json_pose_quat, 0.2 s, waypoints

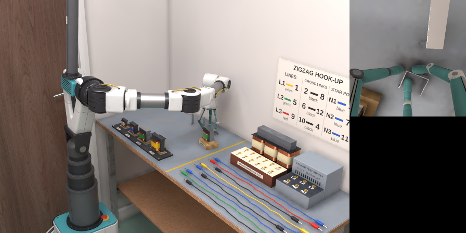R 681 -193 815, 0 0 -100, 96 -28 0, 19, tips 0 -16 200, 14 8 199, -14 8 199. Base. Camera -622 -1761 1837, 51 75 -42, 82 -57 0
{"arm": {"position": [0.681, -0.193, 0.815], "rotation": [0.001, -0.799, -0.601, 0.001], "gripper": 0.019, "thumb": [0.000, -0.016, 0.200], "index": [0.014, 0.008, 0.199], "middle": [-0.014, 0.008, 0.199]}, "base": [0.000, 0.000, 0.000]}

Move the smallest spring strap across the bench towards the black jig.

{"arm": {"position": [0.680, -0.194, 0.815], "rotation": [-0.002, -0.796, -0.606, 0.000], "thumb": [0.000, -0.017, 0.199], "middle": [-0.014, 0.007, 0.199]}}
